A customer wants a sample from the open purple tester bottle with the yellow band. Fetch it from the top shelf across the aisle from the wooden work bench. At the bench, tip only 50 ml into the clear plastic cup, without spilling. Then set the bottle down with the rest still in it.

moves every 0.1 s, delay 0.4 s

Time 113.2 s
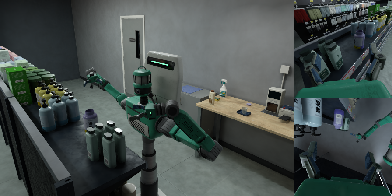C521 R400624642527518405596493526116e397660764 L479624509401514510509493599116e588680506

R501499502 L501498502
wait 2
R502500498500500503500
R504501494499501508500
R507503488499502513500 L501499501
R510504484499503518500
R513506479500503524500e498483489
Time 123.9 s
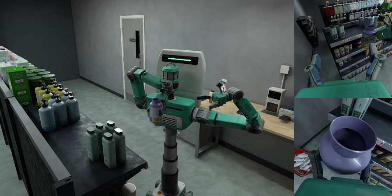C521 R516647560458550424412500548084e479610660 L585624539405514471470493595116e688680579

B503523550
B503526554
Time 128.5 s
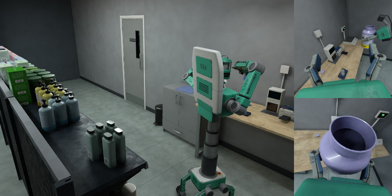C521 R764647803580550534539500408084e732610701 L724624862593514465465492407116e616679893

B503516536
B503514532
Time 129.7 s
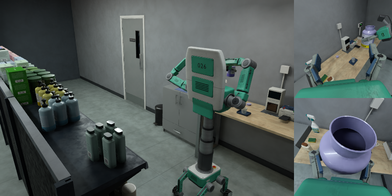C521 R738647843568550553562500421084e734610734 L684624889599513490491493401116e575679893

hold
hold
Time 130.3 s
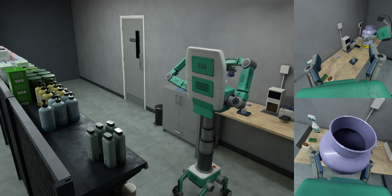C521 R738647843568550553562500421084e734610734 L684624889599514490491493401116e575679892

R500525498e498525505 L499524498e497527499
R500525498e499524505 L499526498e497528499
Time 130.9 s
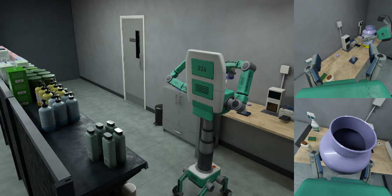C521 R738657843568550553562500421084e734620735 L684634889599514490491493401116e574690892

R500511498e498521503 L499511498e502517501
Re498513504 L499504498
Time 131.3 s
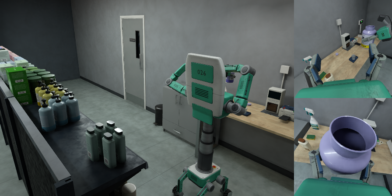C521 R738666843568550553562500421084e734629735 L684643889599514490491493401116e575699892

hold
hold
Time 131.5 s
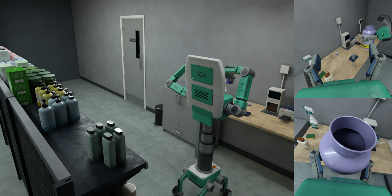C521 R738669843568550553562500421084e734632735 L684645889599513490491493401116e575701892

hold
R500499497
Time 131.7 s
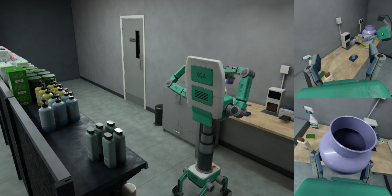C521 R738668843568550553562500421084e734632734 L684645889599513490491493401116e575701892

R504502494
R511507491
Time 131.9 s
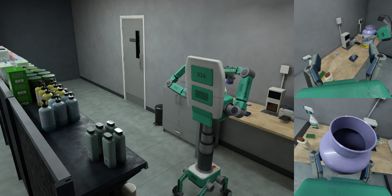C521 R738668843568550553562500421084e734632734 L684645889599514490491493401116e575701892

R518512487
R524517483
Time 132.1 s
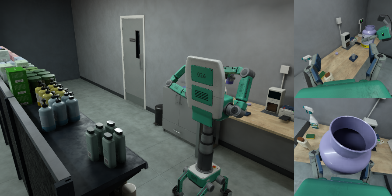C521 R738669843568550553562500421084e734632734 L684645889599514490491493401116e575701892

R529522479e522505488
R533526476e526507487
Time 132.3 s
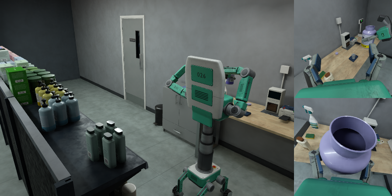C521 R740670841568550553562500421084e735632733 L684645889599513490491493401116e575701892

R537528475e527508486
R538528475500501500500e525508485
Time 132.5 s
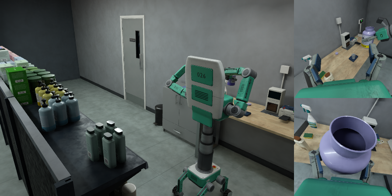C521 R745674839568550554562500421084e739632730 L684645889599514490491493401116e575701892

R537529474e524510485
R536529474e524511484 L499498498
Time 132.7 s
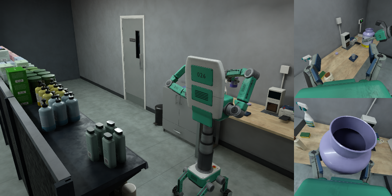C521 R752680834568550554562500422084e744633727 L684645889599514490491493401116e575701892

R536529473e524512484
R536529472e525514483
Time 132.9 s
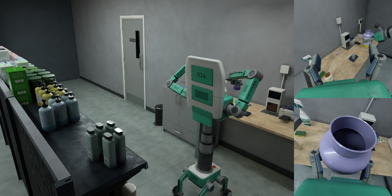C521 R760686830568550554562500421084e750634723 L684645889599514490491493401116e575701892

R535529471
R534530470
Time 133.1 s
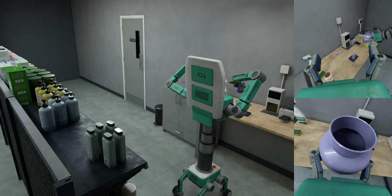C521 R768692825568550553561500421084e755637719 L684645889599514490491493401116e575701892

R533530470
R532530469
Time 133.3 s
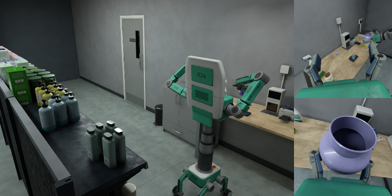C521 R775699819569550553561500421084e761639714 L684645889599514490491493401116e575701892

R531530468
R530530467
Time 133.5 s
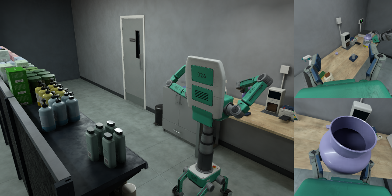C521 R783705814568550553561500421084e766643710 L684645889599514490491493401116e575701892

R530530467500501500500
R530530466
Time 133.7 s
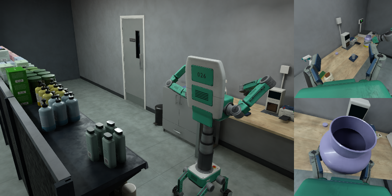C521 R790712808568550553561500421084e770646705 L684645889599514490491493401116e575701892

R529530466
R528529467
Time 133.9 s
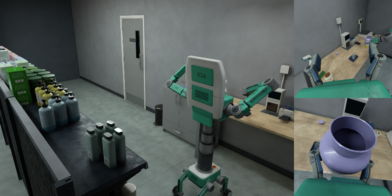C521 R796719802568550553562500421084e775651699 L684645889599514490491493401116e575701892

R526527469
R523524472
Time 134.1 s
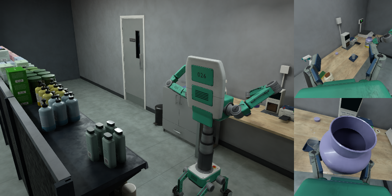C521 R803726795569550553561500421084e779656694 L684645889599514490491493401116e575701892

R518519477
R514514482
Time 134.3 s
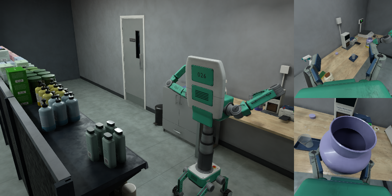C521 R809732788569550553561500421084e782661687 L684645889599514490491493401116e575701892

R507507490
R502501495
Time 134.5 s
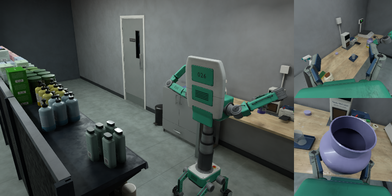C521 R814738783569550553561500421084e784666682 L684645889599514490491493401116e575701892

hold
hold
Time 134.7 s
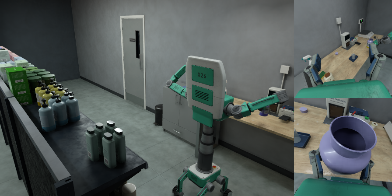C521 R817741779569550553561500421084e785669678 L684645889599514490491493401116e575701892

hold
R500498499
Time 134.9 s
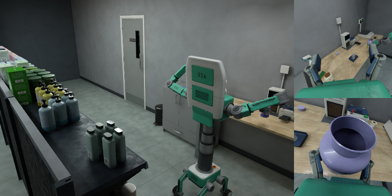C521 R818742778569550553561500421084e785670678 L684645889599514490491493401116e575701892

hold
hold
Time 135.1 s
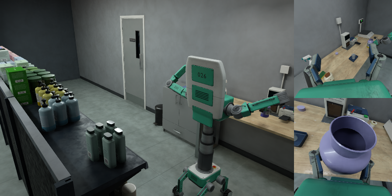C521 R818742778569550553561500421084e785670678 L684645889599514490491493401116e575701892

R499498501499500499500
R499499507497499498500
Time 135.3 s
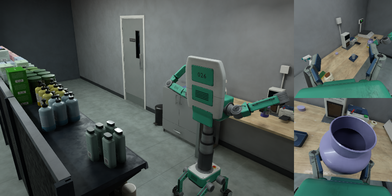C521 R818742778569550553561500421084e785670678 L684645889599514490491493401116e575701892

R499500514495499496500
R498502521493499494500
